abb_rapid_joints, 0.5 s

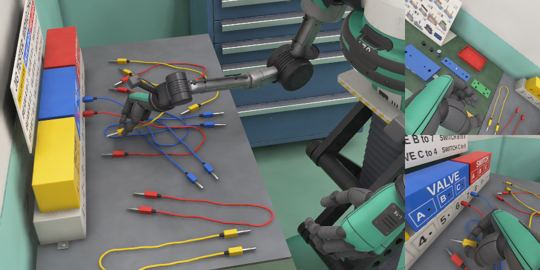R joints 14 12 -6 98 -30 -82 111, 548 -354 65, 56 -3 -82, -6 -100 0, 2, tips 15 34 124, 16 57 126, 6 45 63, -10 42 56, -22 42 51. L joints 53 112 -52 127 119 -35 63, 422 304 318, 14 -81 -57, -81 -42 40, 25, tips 15 -26 124, 21 -67 126, 4 -67 125, -12 -68 122, -27 -69 109. Torso joints 271. Base. Camera 804 769 939, -30 -72 -62, -91 41 -3
T_ROB_R: MoveAbsJ [14.2,12.1,-6.1,97.7,-29.9,-81.6,110.6], vmax, fine, tool0;
T_ROB_R: g_MoveTo 2.3;
T_ROB_R: Set_thumb [14.6,34.0,123.9];
T_ROB_R: Set_index [15.9,57.2,125.5];
T_ROB_R: Set_middle [6.4,45.3,62.7];
T_ROB_R: Set_ring [-9.9,42.3,56.1];
T_ROB_R: Set_little [-21.8,41.8,50.7];
T_ROB_L: MoveAbsJ [53.1,112.2,-52.0,126.8,118.7,-35.4,63.3], vmax, fine, tool0;
T_ROB_L: g_MoveTo 25.3;
T_ROB_L: Set_thumb [15.3,-26.4,124.3];
T_ROB_L: Set_index [21.0,-66.5,125.6];
T_ROB_L: Set_middle [4.1,-66.9,125.4];
T_ROB_L: Set_ring [-12.4,-67.6,121.6];
T_ROB_L: Set_little [-27.4,-69.4,109.4];
Set_torso [271.0];
Set_base [0.0,0.0,0.0];

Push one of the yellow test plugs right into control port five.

T_ROB_R: MoveAbsJ [24.5,12.7,-4.2,80.6,-32.9,-83.0,119.8], vmax, fine, tool0;
T_ROB_R: g_MoveTo 0.0;
T_ROB_R: Set_thumb [16.9,50.1,118.6];
T_ROB_R: Set_index [18.8,40.5,118.9];
T_ROB_R: Set_middle [6.4,45.3,62.8];
T_ROB_R: Set_ring [-10.4,41.7,56.7];
T_ROB_R: Set_little [-21.4,41.8,50.5];
T_ROB_L: MoveAbsJ [53.2,112.3,-52.1,126.8,118.9,-35.4,63.1], vmax, fine, tool0;
T_ROB_L: g_MoveTo 25.6;
T_ROB_L: Set_middle [4.1,-67.3,125.4];
T_ROB_L: Set_ring [-12.4,-67.5,121.7];
T_ROB_L: Set_little [-27.3,-69.8,109.4];
Set_base [0.0,0.1,0.0];
